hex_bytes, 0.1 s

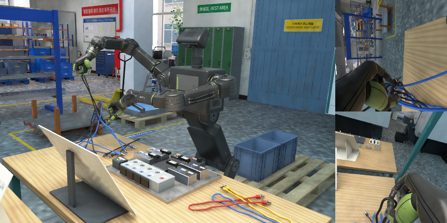R -445 204 1617, 14 94 -31, -92 1 -38, 0, tips 18 36 106, 19 52 108, 6 45 63, -10 43 56, -22 41 51. L -317 448 1674, -66 74 -17, 25 -1 -97, 14, tips 15 -26 124, 15 -67 125, 6 -44 74, -10 -40 66, -21 -39 59. Base. Camera 612, 1 23 97, 100 -3 0

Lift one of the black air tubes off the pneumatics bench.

800800800800800800FFF800800800800800800800800800800800800800800800800800800800800800DBA800800800800800800800800800800800800800800800800800800
